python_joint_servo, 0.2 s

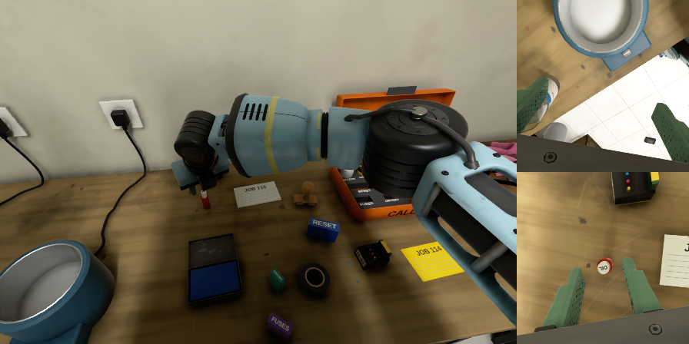R joints 118 1 -102 69 78 -65 51, 614 66 890, 35 14 -93, 37 -93 1, 40. L joints 144 83 -93 129 108 -106 -1, 341 379 1051, 0 1 -100, -76 -65 0, 110. Torso joints 403. Base. Head -9 43. Camera 197 -13 1313, 72 -11 -68, -15 -99 0
right.servo_j([2.064, 0.023, -1.775, 1.211, 1.361, -1.134, 0.888])
right.gripper.move(0.040)
left.servo_j([2.517, 1.453, -1.627, 2.258, 1.884, -1.858, -0.010])
left.gripper.move(0.110)
torso.move(0.403)
base.move(0.000, 0.000, 0.000)
head.move(-0.151, 0.751)

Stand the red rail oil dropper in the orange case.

right.servo_j([2.036, 0.014, -1.784, 1.190, 1.341, -1.115, 0.885])
